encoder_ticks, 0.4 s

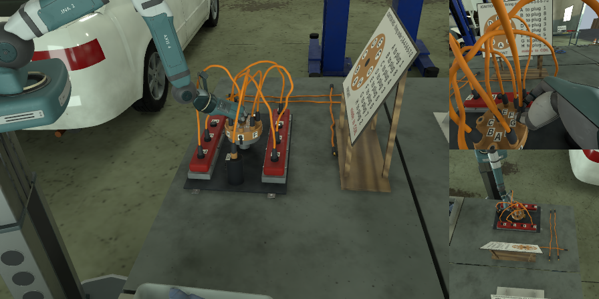R joints -5 61 108 -41 61, 653 86 1009, 39 56 -73, 77 -63 -7, 2, tips 15 35 124, 16 60 125, 7 45 63. Torso joints 887. Base. Camera 389 -1073 1660, 14 83 -55, 97 -22 -7
1995,2745,3277,1587,2737,2,15,35,124,16,60,125,7,45,63,887,0,0,2048

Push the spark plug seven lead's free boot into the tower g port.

1992,2751,3268,1586,2675,0,18,65,110,22,30,110,7,45,63,887,0,0,2048
